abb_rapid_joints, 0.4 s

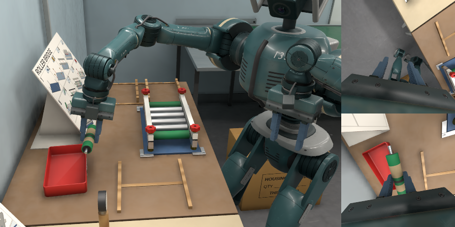R joints 104 18 -109 59 -80 80 -18, 624 -155 113, 16 -7 -98, -82 54 -17, 27. L joints 100 67 -70 131 -67 108 -98, 305 248 202, 0 0 -100, 22 -98 0, 52. Torso joints 351. Base. Camera 977 688 647, -53 -71 -45, -81 59 3
T_ROB_R: MoveAbsJ [103.7,18.3,-109.0,59.2,-80.3,79.9,-17.8], vmax, fine, tool0;
T_ROB_R: g_MoveTo 27.1;
T_ROB_L: MoveAbsJ [99.8,66.5,-70.0,131.1,-67.0,108.5,-98.4], vmax, fine, tool0;
T_ROB_L: g_MoveTo 51.9;
Set_torso [350.9];
Set_base [0.0,0.0,0.0];

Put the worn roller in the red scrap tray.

T_ROB_R: MoveAbsJ [99.6,15.7,-109.1,47.9,-81.9,77.4,-32.3], vmax, fine, tool0;
T_ROB_R: g_MoveTo 21.2;
T_ROB_L: MoveAbsJ [99.8,66.6,-70.0,131.1,-67.0,108.4,-98.5], vmax, fine, tool0;
Set_base [0.0,-0.1,0.0];
